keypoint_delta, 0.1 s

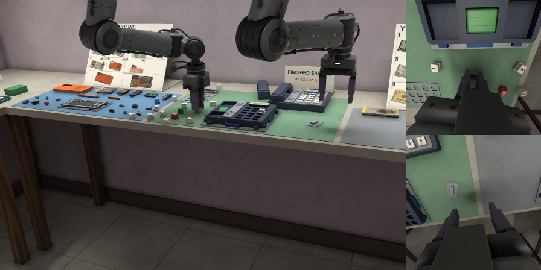R 374 393 1213, 0 100 1, 91 0 -42, 71. L -45 473 1443, 0 100 0, -59 0 -81, 17. Base. Camera 494, -2 38 93, 100 6 0

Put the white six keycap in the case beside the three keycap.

L500498500503499503498499496 B500500500
